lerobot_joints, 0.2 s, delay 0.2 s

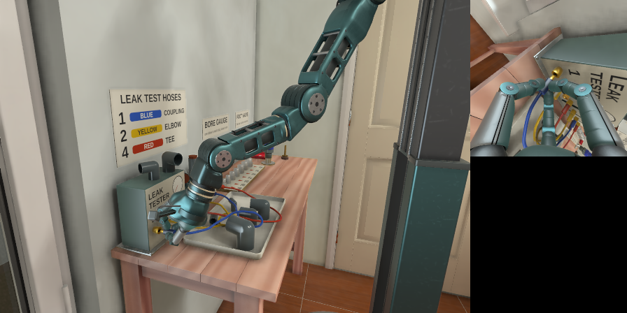R joints -48 26 48 -3 -49 99, 494 303 870, 65 -27 -71, 29 -77 56, 10, tips 0 -16 152, 8 4 149, -13 8 152. Torso joints 838. Base. Camera 148 839 1211, 30 -92 -24, -95 -31 1
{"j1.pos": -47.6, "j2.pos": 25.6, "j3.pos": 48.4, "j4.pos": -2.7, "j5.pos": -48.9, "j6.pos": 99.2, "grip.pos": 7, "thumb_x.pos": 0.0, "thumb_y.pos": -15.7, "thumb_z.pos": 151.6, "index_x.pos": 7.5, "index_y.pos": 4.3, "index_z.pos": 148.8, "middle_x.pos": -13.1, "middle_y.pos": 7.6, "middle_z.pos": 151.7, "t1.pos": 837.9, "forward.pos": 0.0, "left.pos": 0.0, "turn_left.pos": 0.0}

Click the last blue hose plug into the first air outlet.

{"j1.pos": -47.1, "j2.pos": 26.9, "j3.pos": 45.9, "j4.pos": -2.8, "j5.pos": -47.6, "j6.pos": 99.2, "grip.pos": 0, "thumb_x.pos": 0.0, "thumb_y.pos": -11.3, "thumb_z.pos": 149.5, "index_x.pos": 7.6, "index_y.pos": 4.4, "index_z.pos": 148.8, "middle_x.pos": -9.1, "middle_y.pos": 2.6, "middle_z.pos": 148.6, "t1.pos": 837.8, "forward.pos": 0.0, "left.pos": 0.0, "turn_left.pos": 0.0}
